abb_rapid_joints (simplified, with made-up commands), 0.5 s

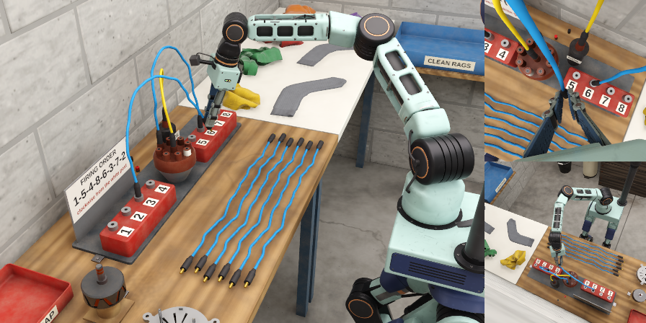R joints -126 -61 -98 76 -61 73 -20, 661 -119 154, 28 9 -96, 62 -77 11, 13. Torso joints 311. Base. Camera 52 1094 924, 32 -76 -56, -93 -38 -2
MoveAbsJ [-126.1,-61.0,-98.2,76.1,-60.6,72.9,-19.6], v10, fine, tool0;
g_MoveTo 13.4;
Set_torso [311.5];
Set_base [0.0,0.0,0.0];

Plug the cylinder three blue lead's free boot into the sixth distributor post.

MoveAbsJ [-121.5,-63.7,-93.2,83.0,-59.9,55.7,-9.9], v150, fine, tool0;
g_MoveTo 0.0;
